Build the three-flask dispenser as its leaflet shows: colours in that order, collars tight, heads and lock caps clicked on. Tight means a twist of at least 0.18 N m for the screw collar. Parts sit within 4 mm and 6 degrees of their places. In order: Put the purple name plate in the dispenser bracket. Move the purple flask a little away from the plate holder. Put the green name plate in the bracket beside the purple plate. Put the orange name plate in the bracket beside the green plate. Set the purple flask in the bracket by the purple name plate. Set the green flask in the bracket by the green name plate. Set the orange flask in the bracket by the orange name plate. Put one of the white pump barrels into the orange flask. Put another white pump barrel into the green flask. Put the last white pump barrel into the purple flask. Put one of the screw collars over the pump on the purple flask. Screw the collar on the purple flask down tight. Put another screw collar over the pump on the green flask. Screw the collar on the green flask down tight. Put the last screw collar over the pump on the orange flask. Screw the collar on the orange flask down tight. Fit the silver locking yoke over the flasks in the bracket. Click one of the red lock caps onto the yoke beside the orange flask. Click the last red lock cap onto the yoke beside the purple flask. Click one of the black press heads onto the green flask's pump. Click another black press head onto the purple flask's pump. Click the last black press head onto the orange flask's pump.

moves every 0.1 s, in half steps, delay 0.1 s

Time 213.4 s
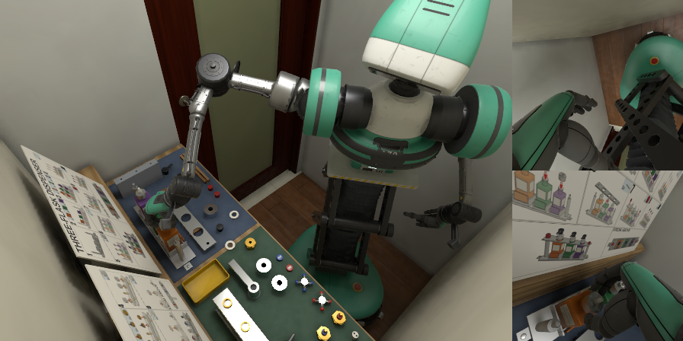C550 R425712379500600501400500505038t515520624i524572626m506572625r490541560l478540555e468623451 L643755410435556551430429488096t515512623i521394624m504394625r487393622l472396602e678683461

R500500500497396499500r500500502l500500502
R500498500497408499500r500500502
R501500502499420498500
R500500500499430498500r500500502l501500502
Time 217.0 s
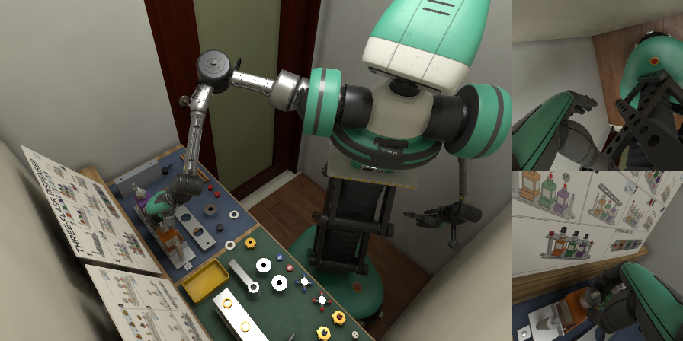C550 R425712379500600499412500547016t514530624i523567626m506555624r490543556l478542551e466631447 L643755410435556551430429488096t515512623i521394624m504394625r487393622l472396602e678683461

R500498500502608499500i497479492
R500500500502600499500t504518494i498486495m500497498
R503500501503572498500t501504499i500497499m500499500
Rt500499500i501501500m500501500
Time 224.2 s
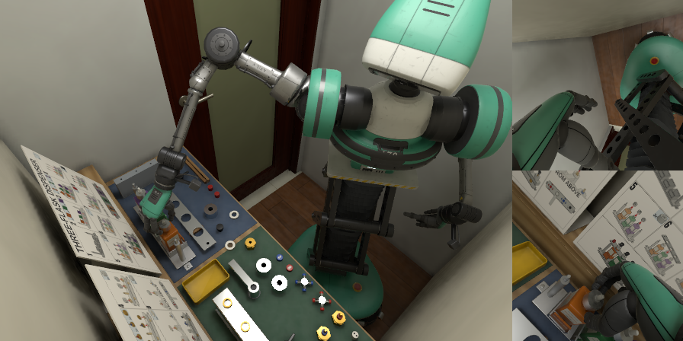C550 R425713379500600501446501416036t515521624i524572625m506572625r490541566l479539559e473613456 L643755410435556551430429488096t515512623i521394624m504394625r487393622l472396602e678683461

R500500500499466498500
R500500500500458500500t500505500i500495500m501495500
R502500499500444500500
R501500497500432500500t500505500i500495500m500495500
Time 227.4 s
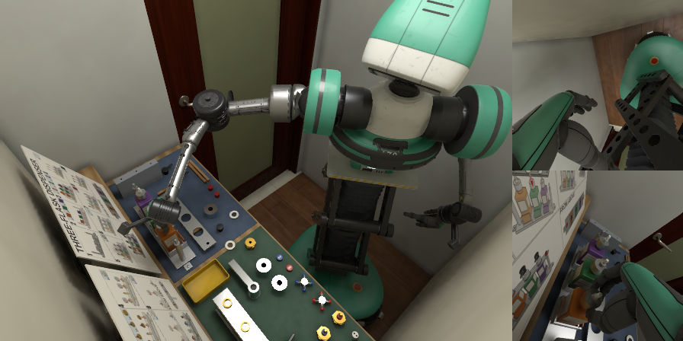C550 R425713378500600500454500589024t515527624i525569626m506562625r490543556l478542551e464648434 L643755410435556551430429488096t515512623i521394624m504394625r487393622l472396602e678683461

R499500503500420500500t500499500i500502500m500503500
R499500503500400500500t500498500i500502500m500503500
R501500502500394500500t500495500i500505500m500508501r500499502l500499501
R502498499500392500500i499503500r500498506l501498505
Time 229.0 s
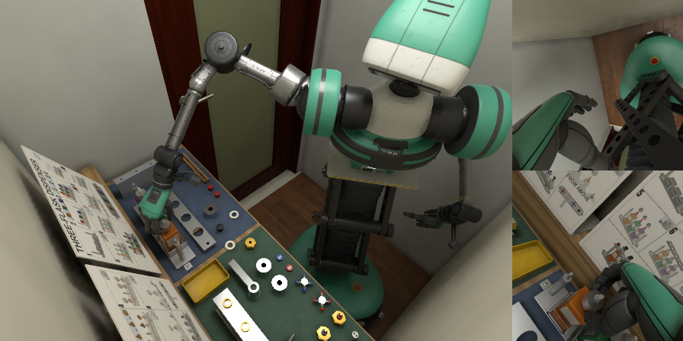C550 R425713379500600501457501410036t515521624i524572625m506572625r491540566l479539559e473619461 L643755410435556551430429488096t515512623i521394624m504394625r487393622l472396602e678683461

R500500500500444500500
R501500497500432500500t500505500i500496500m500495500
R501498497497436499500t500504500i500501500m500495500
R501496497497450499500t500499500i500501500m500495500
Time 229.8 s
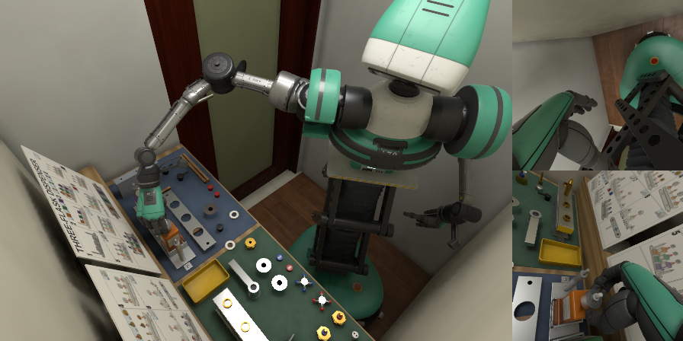C550 R425713379500600500514500401023t515529624i524569625m506563625r491540564l479539558e470634461 L643755410435556551430429488096t515512623i521394624m504394625r487393622l472396602e678683461

R500498500t501515496i499491498m500493497r500500497
Rt501517495i499488497m500492497r499500497l501501498
Rt501519494m500492497l500500498
Rt502521494i498487497m499491497r500500497l500500498
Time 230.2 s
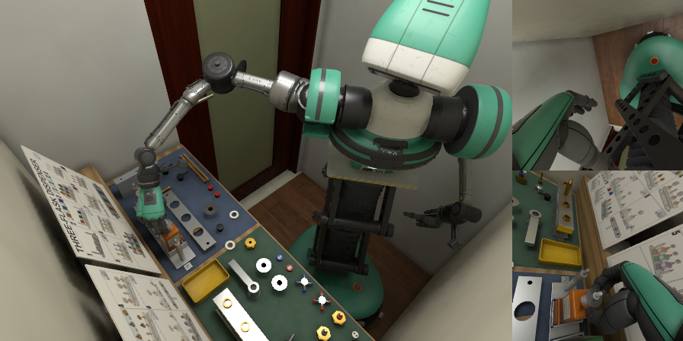C550 R425713379500600500513500401022t515529624i524569625m506562624r490540561l479540555e470634461 L643755410435556551430429488096t515512623i521394624m504394625r487393622l472396602e678683461

R501498502i498487497r500501497l500500498
Rt502520494l500501498
hold
Ri498486496m501494497r500501498l500501498
R500498500502502499500
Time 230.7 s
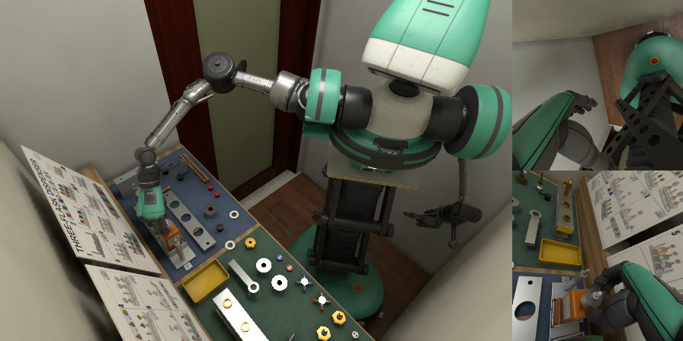C550 R425713379500600500513500401021t516529624i524569625m505561624r490541558l478540553e470634461 L643755410435556551430429488096t515512623i521394624m504394625r487393622l472396602e678683461

R500500500502534499500
R500502500503568501500t501519493r499501499l500501499
R501500502501568502500t502521493i498486496m500493497
R502498499500552500500t503524491i498484495m499491496r500501499
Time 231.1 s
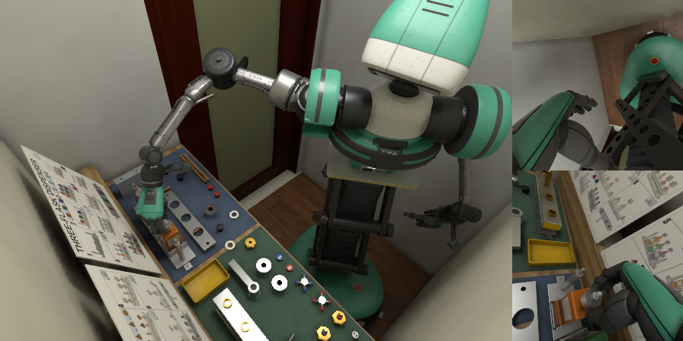C550 R425713379500600501482501402021t514529624i524569625m506562624r490542556l478541551e472627464 L643755410435556551430430488096t515512623i521394624m504394625r487393622l472396602e678683461

R502500499500544500500t504527490i497483495m499489496
R500500500500542500500
R500500500500542500500i497483495e506428452
R502500499500538500500t505528489i497482495e505432443
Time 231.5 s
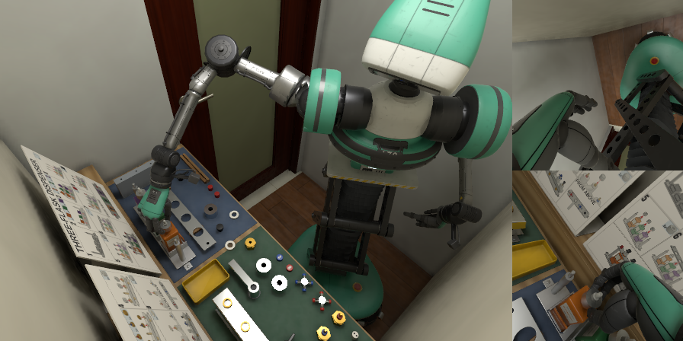C550 R425713379500600501452501412020t514530624i524568625m505561624r490543556l478542551e473615458 L643755410435556551430430488096t515512623i521394624m504394625r487393622l472396602e678683461

R506502498502534499500e503460462
R504502499502534499500
R501502502500534500500e498518518
R499502503500534500500
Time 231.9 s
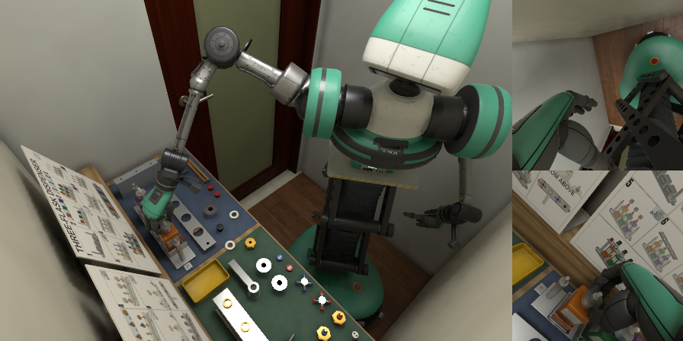C550 R426713379500600501431501427020t514530624i524568625m505561624r490543556l478542551e473612455 L643755410435556551430429488096t515512623i521394624m504394625r487393622l472396602e678683461

R498502501500534500500
R500502500502540499500
R502502499502564499500t506528489i497482494
R502504499502592499500
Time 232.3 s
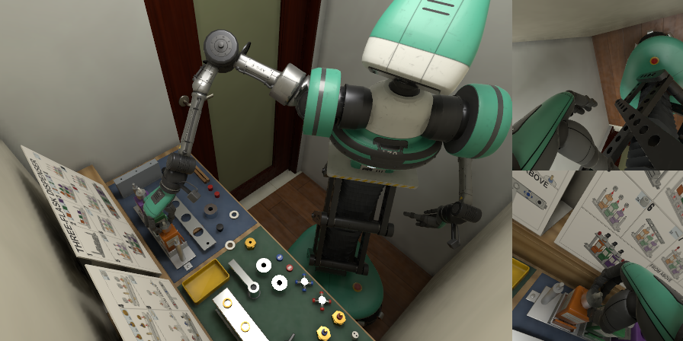C550 R425713379500600501413501450020t514530624i524568625m505561625r490543556l478542551e472617456 L643755410435556551430429488096t515512623i521394624m504394625r487393622l472396602e678683461

R500502500500606500500
R499502498502608499500
R499502498502608499500
R500500500502610499500
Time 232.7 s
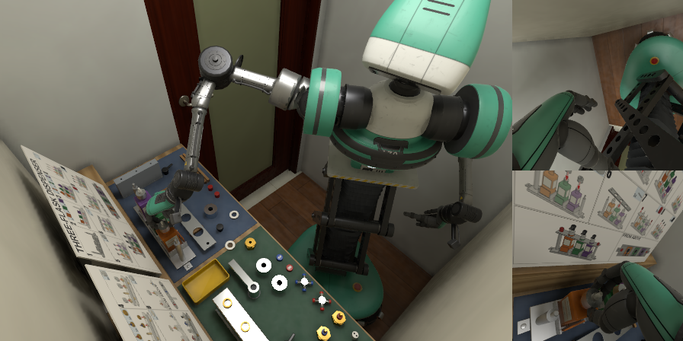C550 R425713379500600500403500524020t514530624i524568625m505561625r490543556l478542551e466631448 L643755410435556551430429488096t515512623i521394624m504394625r487393622l472396602e678683461

R500500500502610499500
R500500500503604498500t505522493i498486496m500493497
R502500499503578498500t502507498i499495499m500498499
R502502499502542499500t500499500i500501500m500501500
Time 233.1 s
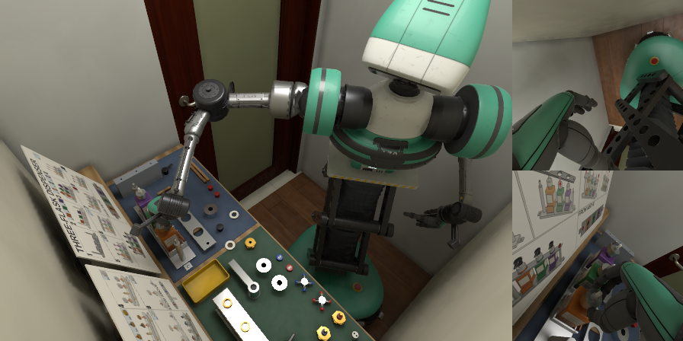C550 R425713379500600500446500584020t514530624i524569625m505561625r490543556l478542551e464648435 L643755410435556551430429488096t515512623i521394624m504394625r487393622l472396602e678683461

R501500502500484500500t500499500i500501500
R501500502500434500500t500499500i500502500m500502500
R499500503500406500500t500498500i500502500m500503500
R501500502500394500500t500494500i500505500m500508500r500499501l500499501e509416566
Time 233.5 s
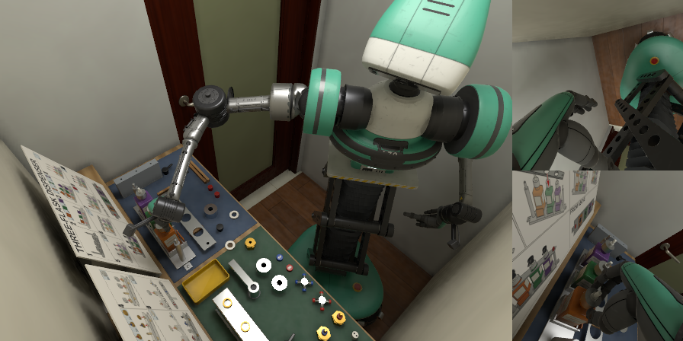C550 R425713379500600501430500571025t514527624i524571626m505563625r490543556l478542551e464640441 L643755410435556551430429488096t515512623i521394624m504394625r487393622l472396602e678683461

R500498500500392500500m501508501r500497503
R500498500499392498500t501496500i500502500r500498506l501498505
R500500500499392498500i499498499m501503500l501499504
R503500501497394499500i499497500r500500503
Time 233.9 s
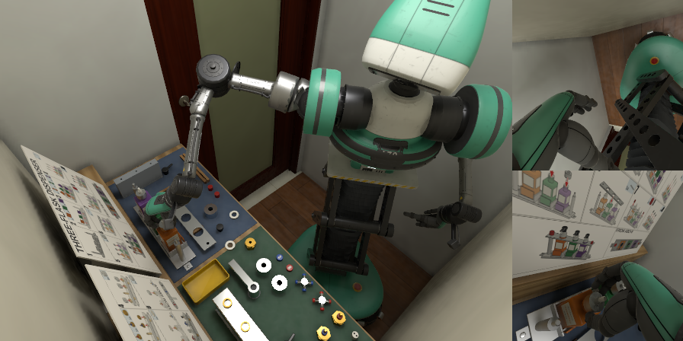C550 R425713379500600502401500490036t515522624i524574625m506571625r490540561l479540555e469623453 L643755410435556551430429488096t515512623i521394624m504394625r487393622l472396602e678683461

R503500501497402499500r500500502l500499504
R501500502498410497500i500499500r500500502l500499504
R498500501499426498500r500500502
R496496498497446499500r500500502e507464475
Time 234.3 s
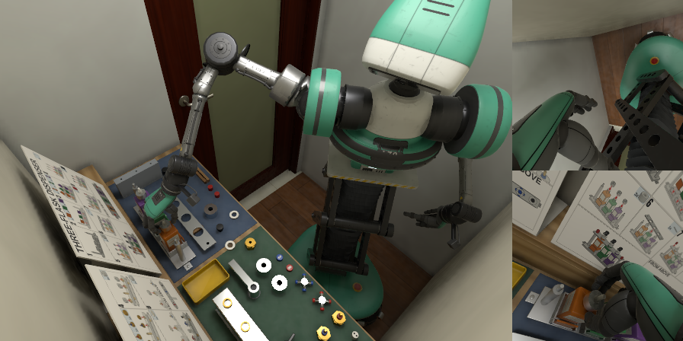C550 R426714379501600502424502435036t515521624i523572625m506572625r490540563l478539559e473614456 L643755410435556551430429488096t515512623i521394624m504394625r487393622l472396602e678683461

R498496497497462499500r500500502
R496498498498468501500r500500502
R496498501498470501500
R499500503498468501500
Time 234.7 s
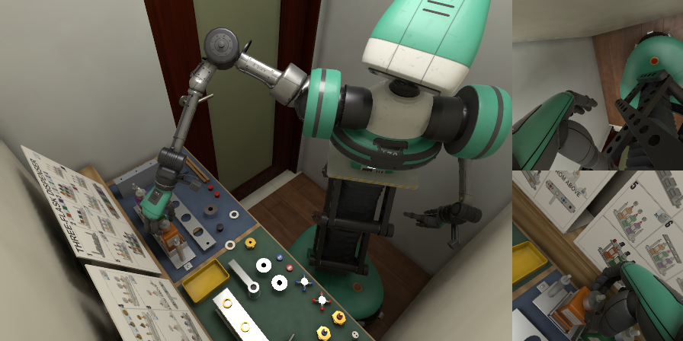C550 R425713379500600501446501416036t515521624i523572625m506572625r490540566l478539559e473615457 L643755410435556551430429488096t515512623i521394624m504394625r487393622l472396602e678683461

R501500502500466500500
R500500500500456500500
R502500499500440500500
R501498497500432500500
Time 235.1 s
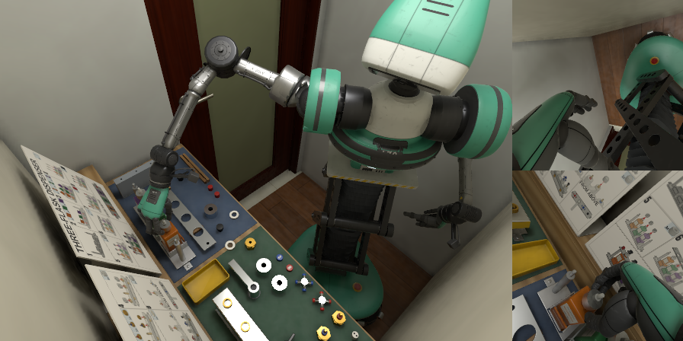C550 R425714379500600501472501404036t515521624i523572625m506572625r490540566l478539559e472627463 L643755410435556551430429488096t515512623i521394624m504394625r487393622l472396602e678683461

R501496497498438501500
R499498498497454499500
R500500500500472500500
hold
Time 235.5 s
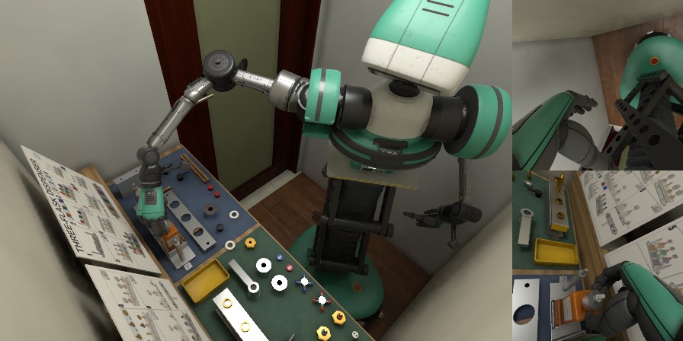C550 R425713379501600500511500401036t515521624i523572625m506572625r490540566l478539559e470634461 L643755410435556551430429488096t515512623i521394624m504394625r487393622l472396602e678683461

R500498500500498500500
hold
R500500500
hold
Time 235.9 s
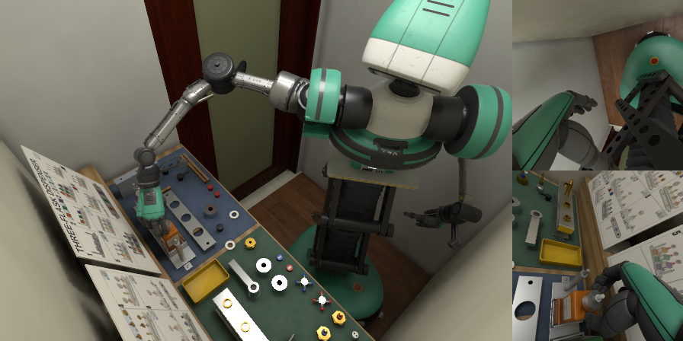C550 R425713379500600500514500401036t515521624i523572625m506572625r490540566l478539559e470634461 L643755410435556551430429488096t515512623i521394624m504394625r487393622l472396602e678683461

R502500499500502500500
R503500498500504500500t500504500i500496500m500496500
R502500499
R500500500500504500500t500504500i500496500m500496500
Rt500504500i500496500m500496500
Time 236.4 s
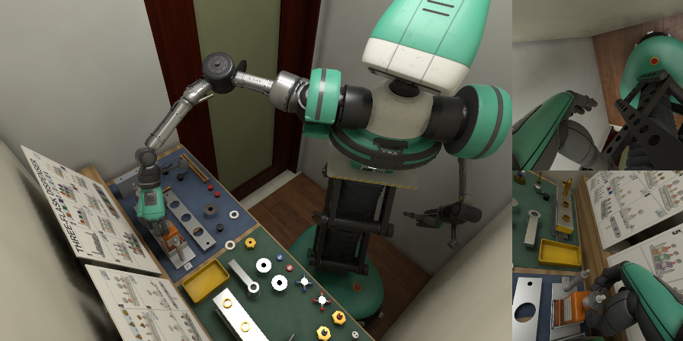C550 R425714379501600500511500401029t515525624i524569625m506568625r490540566l478539559e470634461 L643755410435556551430429488096t515512623i521394624m504394625r487393622l472396602e678683461

R500500500501504502500t500499500i500501500m500496500
Ri500501500m500496500
R500498500500512500500t501508498i500496499m500498499
R500498500500526500500t502523494i499488498m500493497r500500497l501501498
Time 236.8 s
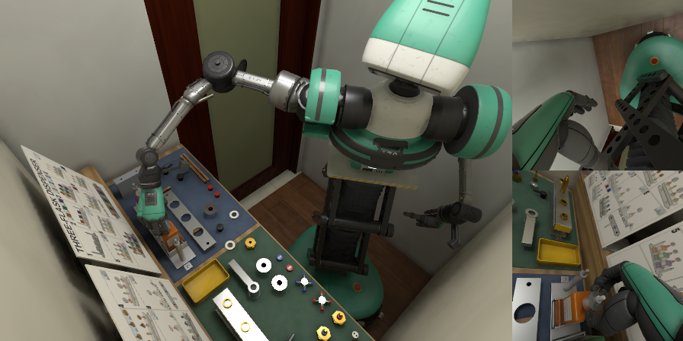C550 R425713379500600501504501400026t515526624i524567625m506565625r490540566l478539559e470633462 L643755410435556551430429488096t515512623i521394624m504394625r487393622l472396602e678683461

R500500500500542500500i499489497m500492496
R501502502500556500500t502518495m500492497r500500497l501501497
R501500502502562499500t503521493i498489496m499490496r500500497
R501500502502556499500t504525491i498487496m499489495r500500497l500500498e506432477
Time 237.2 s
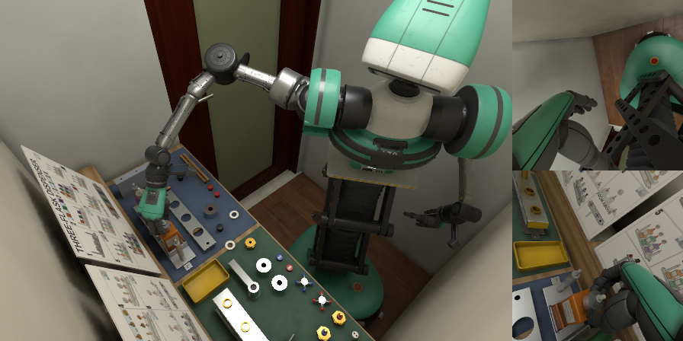C550 R425713379500600501469501405024t514527624i524567625m506565625r490540562l479540556e472625463 L643755410435556551430429488096t515512623i521394624m504394625r487393622l472396602e678683461

R502502499500544500500t504528490i498485496m499487495r500500497l500500498
R502502499500536500500t504528489m500487494r500500497l500500498
R500502500500532500500t505529489i497484495m500486494l500501498e506446452
R503502501502532499500r500501497l500501498e505466465
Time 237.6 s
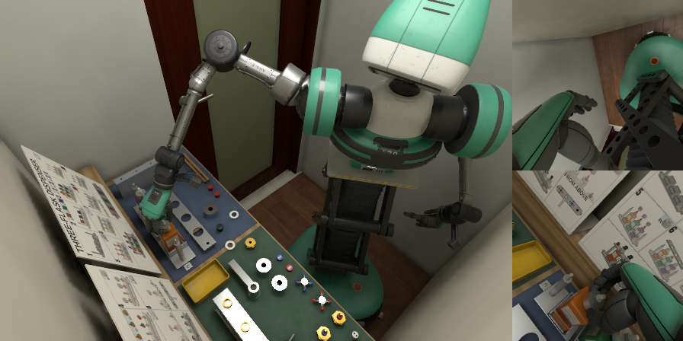C550 R425713379500600501444500417023t514528624i525567625m506565625r491540559l479540554e473612454 L643755410435556551430429488096t515512623i521394624m504394625r487393622l472396602e678683461

R503502501502532499500t505530488i497483494l500501498e501496497
R501504502502546499500t505533486i497482494m499484493l500501498
R499504503500566500500t505534485i497481494r499501499
R499504503500574500500
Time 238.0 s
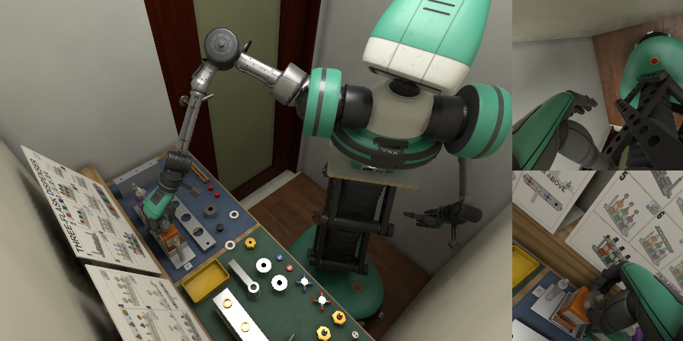C550 R426714379500600500416501446023t515529624i524567625m505565624r490541557l478542551e473614456 L643755410435556551430429488096t515512623i521394624m504394625r487393622l472396602e678683461

R501502502501568502500r499501499
R503502501503560501500
R503502501502556499500
R501502502502556499500
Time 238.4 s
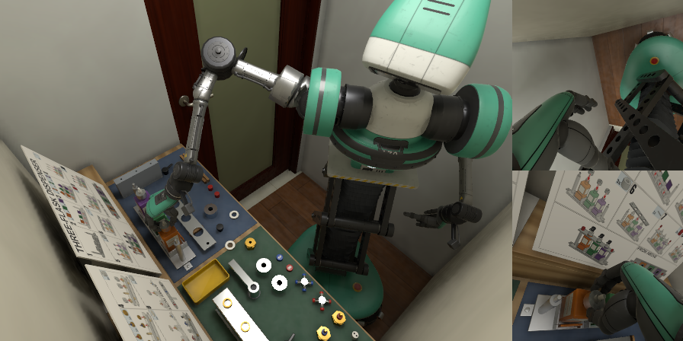C550 R426713379500600500402500482023t515529624i524567625m505565624r490542556l478542551e470620454 L643755410435556551430429488096t515512623i521394624m504394625r487393622l472396602e678683461

R500502500502556499500
R500502500502554499500
R500500500502554499500
R500500500502554499500
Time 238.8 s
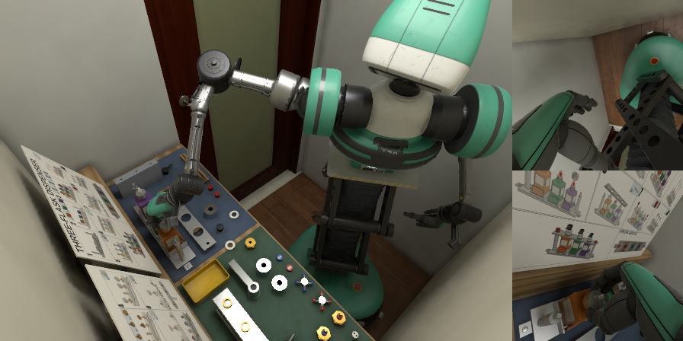C550 R426713378500600500403500523023t515529624i524567625m505565624r490542556l478542551e467629449 L643755410435556551430429488096t515512623i521394624m504394625r487393622l472396602e678683461

R499500498502554499500
R499500498502554499500
R499500498501552502500
R502500499501552502500
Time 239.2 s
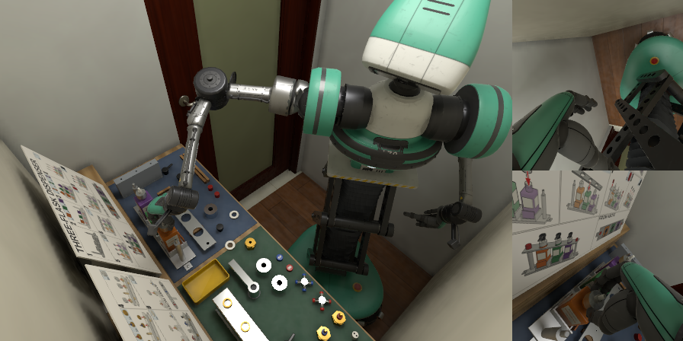C550 R426713378500600500419500559023t515529624i524567625m505565624r490542556l478542551e464639442 L643755410435556551430429488096t515512623i521394624m504394625r487393622l472396602e678683461

R500500500502554499500
R500500500502554499500
R500498500500554500500
R502498499500546500500
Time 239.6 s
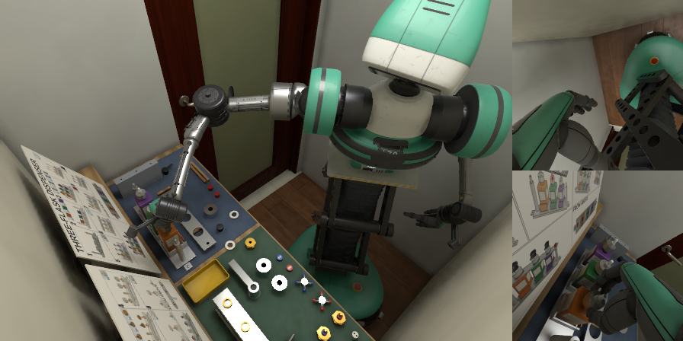C550 R426714378500600501449500586023t515529624i524567625m505565625r490542556l478542551e464648435 L643755410435556551430429488096t515512623i521394624m504394625r487393622l472396602e678683461

R502500499500526500500t504532486i497480493r500501500
hold
R500498500
hold
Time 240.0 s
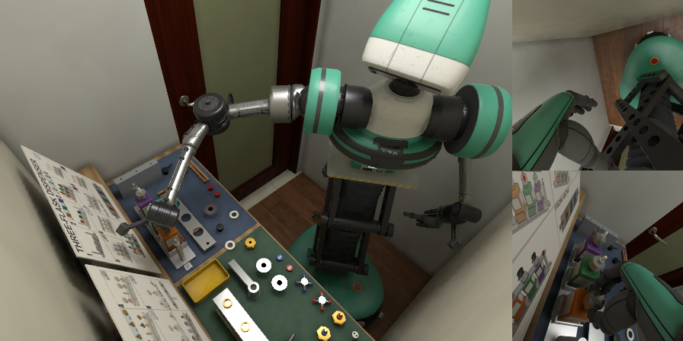C550 R426714378500600501459500591023t513529623i523567625m505565625r490543556l478542551e464650433 L643755410435556551430429488096t515512623i521394624m504394625r487393622l472396602e678683461

Rt504522493i499487496m501489496
R500498500500498500500t501505499i500497499m500497499
R500498500500494500500t500499500i500501500m500501500
R500498500500492500500t500499500i499502500m499502500
R500498500500492500500t500499500i499502500m500502500
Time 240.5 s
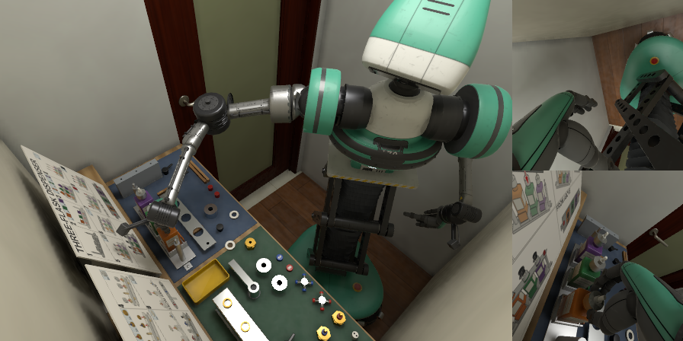C550 R426714378500600501457500590027t513526624i523569625m505567625r490543556l478542551e464650434 L643755410435556551430429488096t515512623i521394624m504394625r487393622l472396602e678683461

R498498501500492500500t500499500i500502500m500502500
R500500500500482500500t500495500i500504500m500504500r500499502l500499501
R500500500500450500500t501495500i501503500m501504500r500499504l500500503
R499500503500420500500t501497500i501501500m501502500l500499504
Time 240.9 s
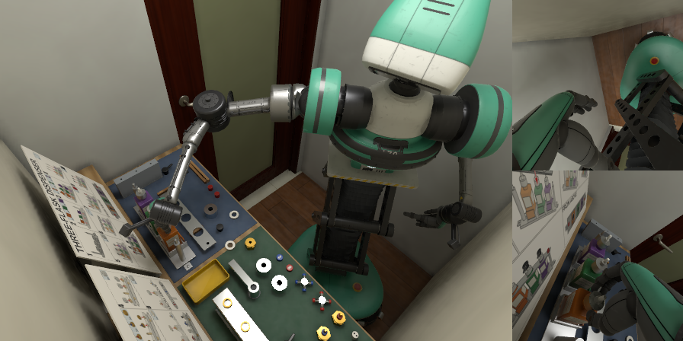C550 R426714378500600501446500584033t513523624i523572625m505570625r490542557l478541552e464646437 L643755410435556551430429488096t515512623i521394624m504394625r487393622l472396602e678683461

R501498504500404500500t501499500m501501500r500499506e505420560
R501498502499396498500t501500500l501498505
R503498501499394498500r500499505l501498503e522418563
R503500501497394499500r500500502l501499503
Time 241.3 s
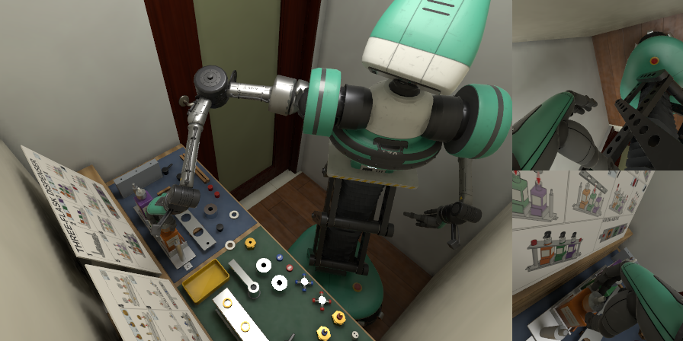C550 R426713378500600501404500526036t514521624i524572625m506572625r490541564l478540557e467629450 L643755410435556551430429488096t515512623i521394624m504394625r487393622l472396602e678683461

R500500500497394499500r500500502
R498498501497402499500l500500501
R498498501497430499500l500500501
R498500501497460499500
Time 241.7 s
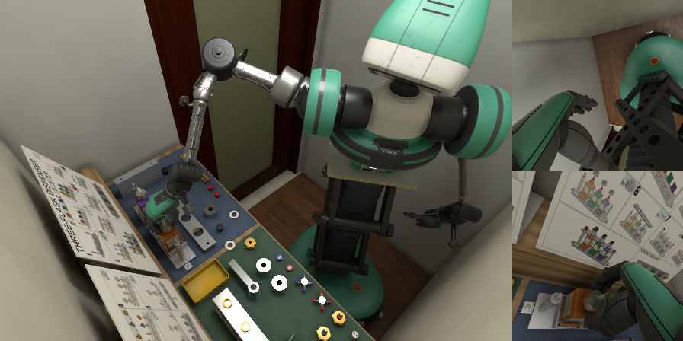C550 R426714379500600501413501451036t515521624i524572625m506572625r490540566l478539559e472617457 L643755410435556551430429488096t515512623i521394624m504394625r487393622l472396602e678683461

R499500498498482501500
R499500498500496500500
hold
hold
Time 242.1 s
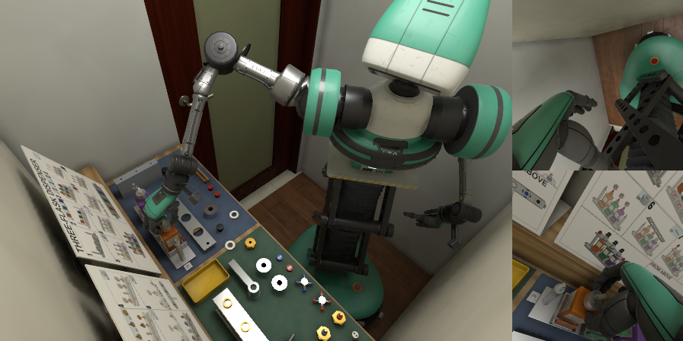C550 R426714379500600501417500444036t515521624i524572625m506572625r490540566l478539560e472616457 L643755410435556551430429488096t515512623i521394624m504394625r487393622l472396602e678683461

R498498501
R497496499500502500500t500502500i500497500m500498500
R499498498500504500500t500504500i500495500m500495500
R500500500500504500500i500495500
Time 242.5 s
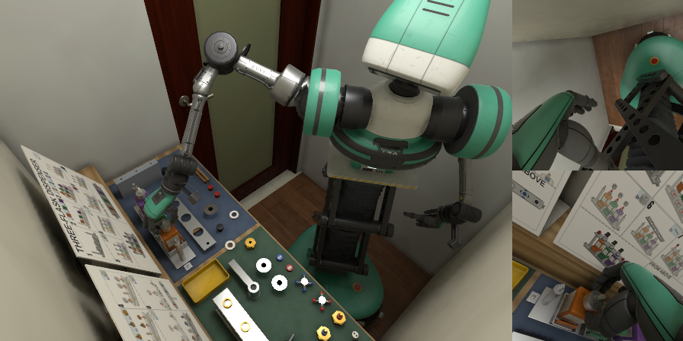C550 R426713379500600501416501445034t515522624i524571625m506571625r490540566l478539560e472616457 L643755410435556551430429488096t515512623i521394624m504394625r487393622l472396602e678683461

R500500500500504500500t500503500i500495500m500495500
R500498500500504500500t500503500i500497500m500495500
Rt500499500i499500500m500495500
R500500500500502500500t501500500i500498500m501500500
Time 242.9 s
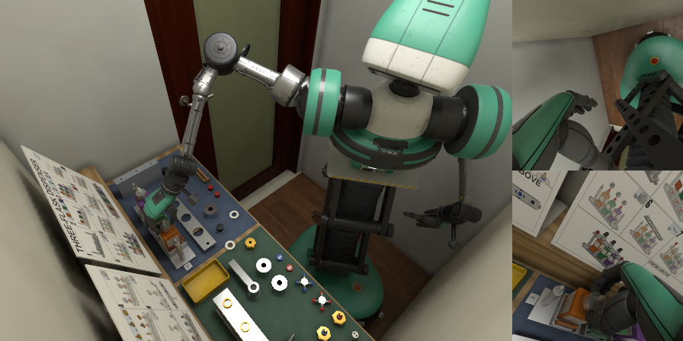C550 R426713378500600501415501448027t515524624i524567626m506565626r490540566l478539560e472617457 L643755410435556551430429488096t515512623i521394624m504394625r487393622l472396602e678683461

R500500500500504500500t502514497i499492498m500495498r500500498l501500499
R500500500500504500500t503529491i498485496m500489495r500500497l501500497
R502500499500504500500
R500500500500504500500t503527491i498484495m499487494r500500497l501500497
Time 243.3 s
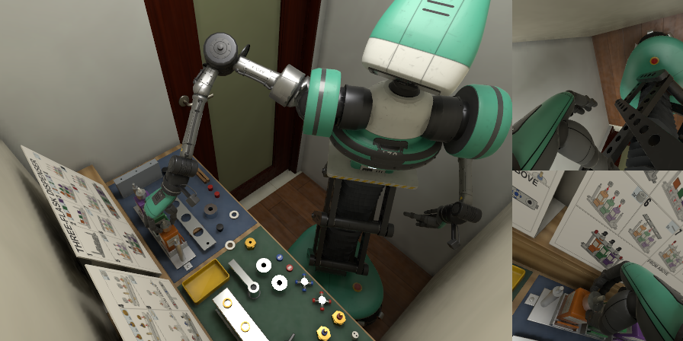C550 R426714379500600501414501450024t515527624i524566626m506565625r490540564l479539558e472617457 L643755410435556551430429488096t515512623i521394624m504394625r487393622l472396602e678683461

R500498500500508500500r500500497l501500497
R500498500500510500500t503527490m499486494
R502498499500512500500t504528490i497484495r500500497l500500498
R500498500500514500500t504529489l500500498
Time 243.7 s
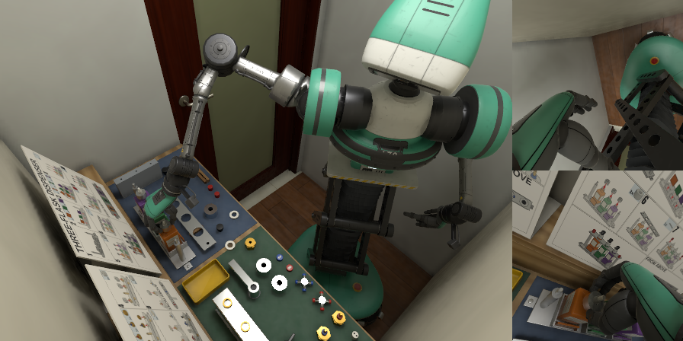C550 R426713379500600500411500455023t514527624i525565626m506564625r490540561l479539555e472618457 L643755410435556551430429488096t515512623i521394624m504394625r487393622l472396602e678683461

R500500500500514500500t505531489i497483494m500485494r500501497
R502500499500514500500t507534486i497481493m500483493l500501498
R502498499500512500500t508536485i496480493m499482492r500501498
hold
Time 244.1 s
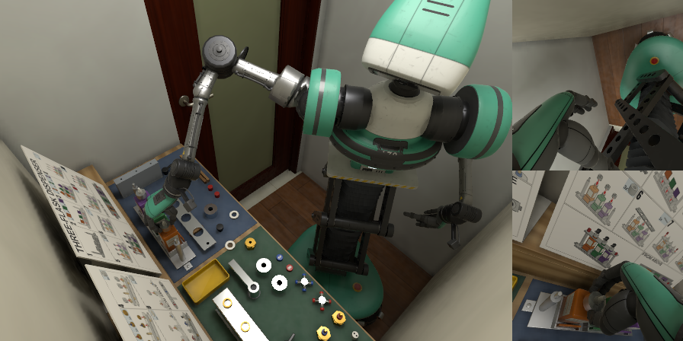C550 R426713378500600500407500464023t512527624i525564625m507565625r490541558l479540552e471619456 L643755410435556551430429488096t515512623i521394624m504394625r487393622l472396602e678683461

R500500500500506500500r499501499l500501499
hold
R501500502502506499500
R501500502502506499500t510536485r500501499l500501500
